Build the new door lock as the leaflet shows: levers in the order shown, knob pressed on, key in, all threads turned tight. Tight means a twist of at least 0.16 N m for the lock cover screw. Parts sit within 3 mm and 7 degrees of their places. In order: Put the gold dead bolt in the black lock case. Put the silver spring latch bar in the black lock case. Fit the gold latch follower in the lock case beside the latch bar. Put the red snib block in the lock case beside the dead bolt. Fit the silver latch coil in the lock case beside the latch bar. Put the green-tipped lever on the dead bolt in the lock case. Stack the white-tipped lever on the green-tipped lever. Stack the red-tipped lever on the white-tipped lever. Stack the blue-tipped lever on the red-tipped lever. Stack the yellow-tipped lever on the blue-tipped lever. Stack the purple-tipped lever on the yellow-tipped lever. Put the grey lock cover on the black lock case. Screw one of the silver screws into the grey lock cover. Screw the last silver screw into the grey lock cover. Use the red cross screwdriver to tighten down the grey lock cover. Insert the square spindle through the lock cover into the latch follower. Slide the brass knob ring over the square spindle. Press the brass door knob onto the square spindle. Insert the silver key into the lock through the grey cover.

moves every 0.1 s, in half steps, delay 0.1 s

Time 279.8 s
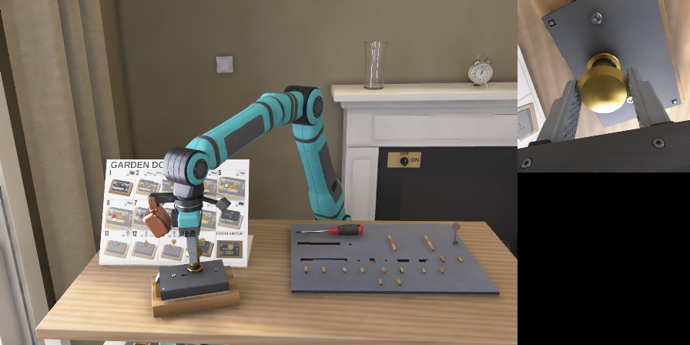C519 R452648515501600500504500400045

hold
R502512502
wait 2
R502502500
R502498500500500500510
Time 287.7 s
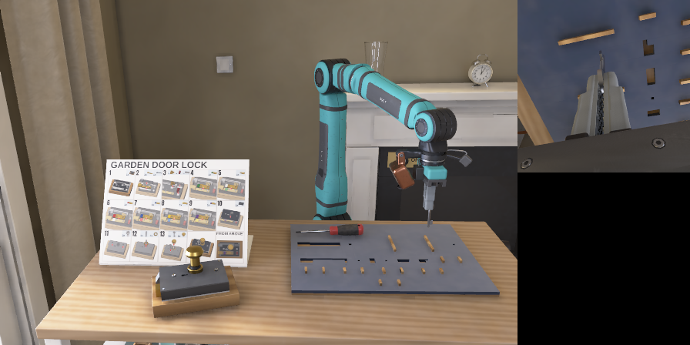C519 R606638555501600500496500400003

R347478470500492502500
R345478470500492502500
R346478470498492502500
R346478470498494502500
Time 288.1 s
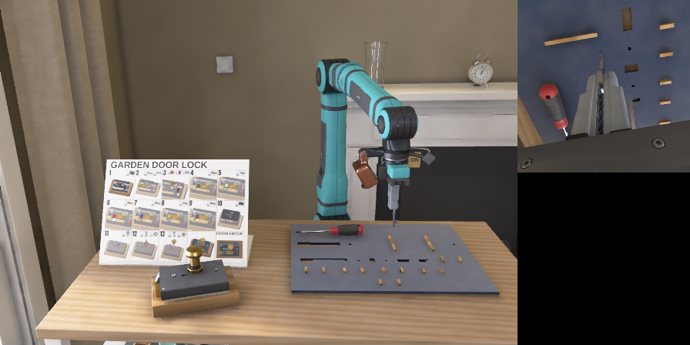C519 R580634550501600500500500400003

R346478471498494502500
R347480469500494504500
R345480468500492504500
R345478468500492502500
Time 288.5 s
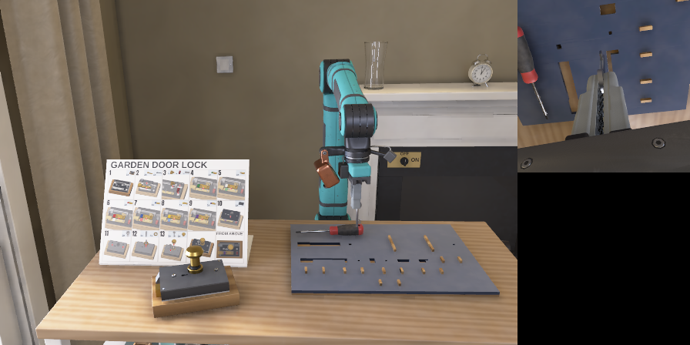C519 R554631545501600500504500400003

R345478469500492502500
R347478471500492502500
R348480471
R348480469500494502500
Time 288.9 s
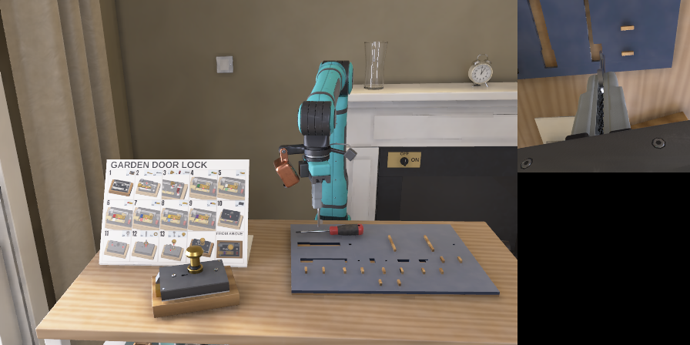C519 R530628540501600500508500400003

R346480467500494502500
R347478465500492502500
R347478461500492502500
R350478457500492502500
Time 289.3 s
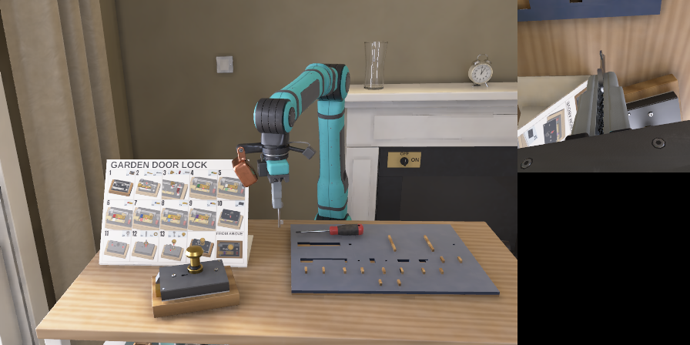C519 R501624534501600500512500401003

R353480454500492502500
R354480446500494502500
R358480441500494502500
R361480434500494502500
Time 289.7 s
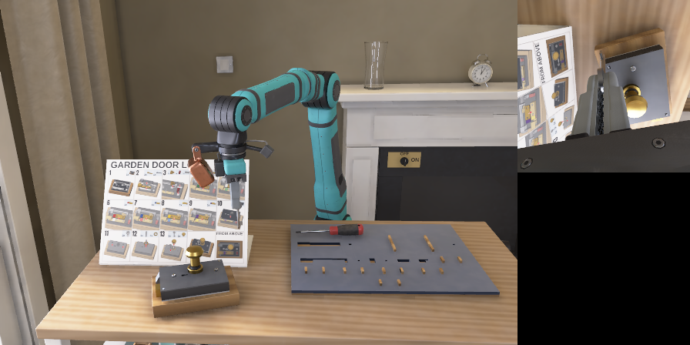C519 R478621527501600500516500401003

R368484430500494502500
R384502436
R405528445500496500500
R440564463
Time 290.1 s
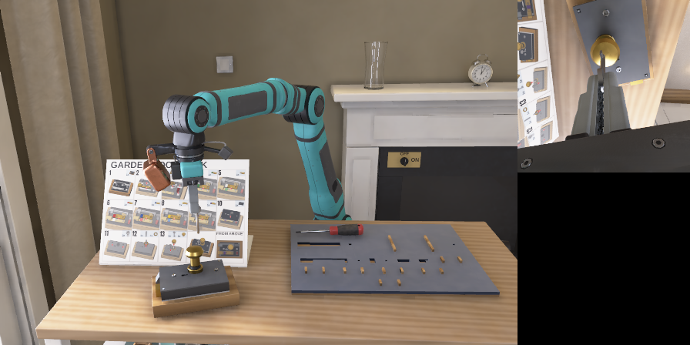C519 R452618514500600500520500402003

R469586481
R491582494
R500562500
R502532500
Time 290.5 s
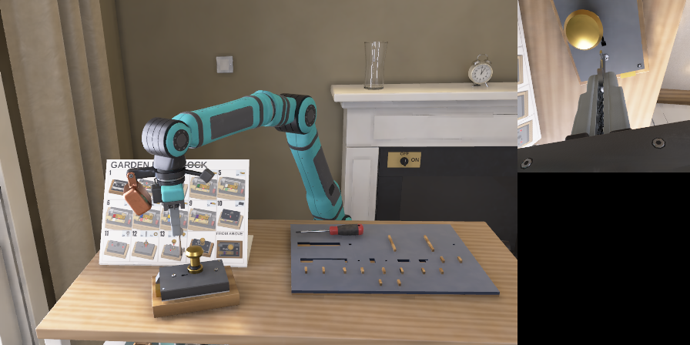C519 R444629509501600500521500402003

hold
R502500502
hold
hold
hold
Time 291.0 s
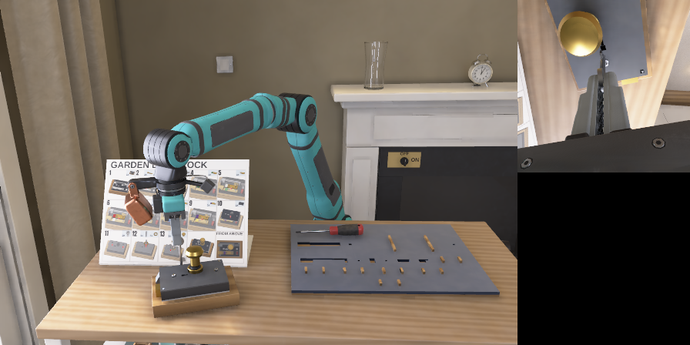C519 R443635509500600500521500402003

hold
R506496501
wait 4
R502498502
R502500502
